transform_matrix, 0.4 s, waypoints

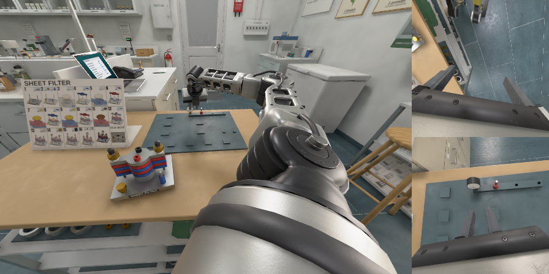R 456 -645 912, 37 -41 -83, -75 -66 0, 25. L 407 223 1171, 0 0 -100, 0 100 0, 110. Base. Head -62 36. Camera 81 -77 1209, 38 -71 -59, -88 -47 0
right matrix: 0.553 -0.748 0.366 0.456 -0.625 -0.663 -0.412 -0.645 0.551 -0.001 -0.834 0.912; gripper: 0.025
left matrix: -1.000 0.003 -0.003 0.407 0.003 1.000 -0.001 0.223 0.003 -0.001 -1.000 1.171; gripper: 0.110
base: 0.000 0.000 0.000
head: -1.082 0.629

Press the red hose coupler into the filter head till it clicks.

right matrix: 0.497 -0.788 0.363 0.471 -0.640 -0.615 -0.460 -0.752 0.586 -0.004 -0.810 0.887
left matrix: -1.000 0.003 -0.003 0.407 0.003 1.000 -0.001 0.224 0.003 -0.001 -1.000 1.171
